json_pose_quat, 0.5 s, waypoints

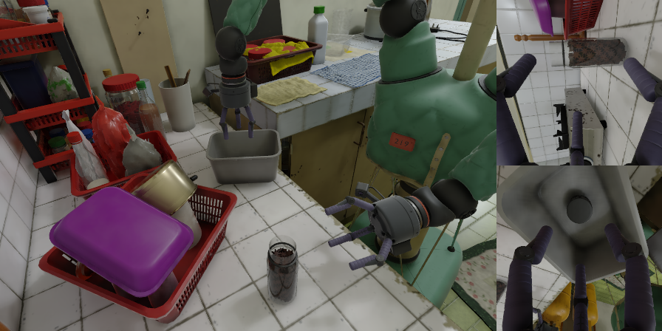R 490 -391 833, 1 0 -100, -67 -74 0, 68. L 608 14 797, 85 -49 -17, -38 -36 -85, 102. Camera 938 174 1232, -52 -62 -59, -73 68 -7
{"right": {"position": [0.490, -0.391, 0.833], "rotation": [0.001, 0.934, -0.357, 0.004], "gripper": 0.068}, "left": {"position": [0.608, 0.014, 0.797], "rotation": [0.167, -0.542, 0.542, -0.620], "gripper": 0.102}}

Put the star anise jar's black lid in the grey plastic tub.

{"right": {"position": [0.490, -0.390, 0.895], "rotation": [0.004, 0.934, -0.357, -0.001], "gripper": 0.101}}
